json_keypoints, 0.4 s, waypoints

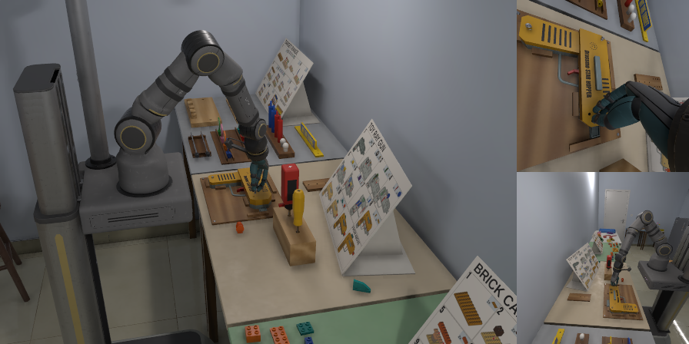R 388 111 71, -26 -26 -93, 66 66 -37, 3, tips 13 32 105, 20 46 106, 6 48 105. Base. Camera 91 -1343 901, 18 87 -46, 98 -21 -1
{"arm": {"points": [419.9, 142.8, 182.6, 380.9, 103.9, 75.4, 395.9, 118.9, 66.9], "thumb": [13.0, 31.6, 104.7], "index": [20.0, 45.9, 106.1], "middle": [5.6, 48.2, 104.8]}, "base": [0.0, 0.0, 0.000]}

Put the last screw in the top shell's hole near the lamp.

{"arm": {"points": [413.8, 145.0, 179.5, 378.3, 107.6, 70.7, 391.5, 120.8, 63.6], "thumb": [12.7, 33.8, 104.0], "index": [19.5, 45.4, 105.7], "middle": [5.5, 47.3, 105.2]}, "base": [0.0, 0.2, 0.000]}
